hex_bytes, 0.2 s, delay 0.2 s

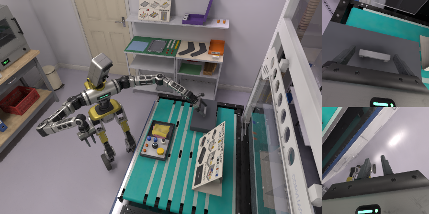R -528 1187 823, 14 97 -22, -73 -4 -68, 31. L 325 1279 1203, 69 70 -18, -25 0 -97, 110. Base. Camera 1370, -3 71 70, 100 4 0

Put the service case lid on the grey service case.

800800800800800800B787E57FA8107F78038054B5800800800
